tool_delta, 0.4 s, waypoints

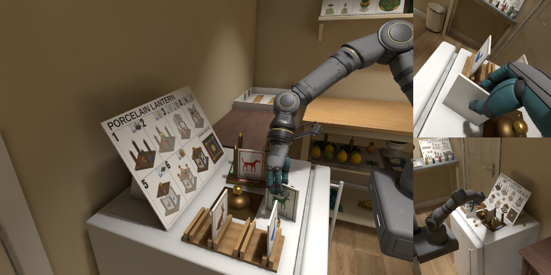R 176 378 535, 18 97 -16, -66 -1 -75, 9, tips 13 28 104, 18 50 105, 3 50 105. Base. Camera 459, -1 40 92, 100 3 0

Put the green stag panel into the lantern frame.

R500500500500497500498t500502500i500498500m500498500 B500501500
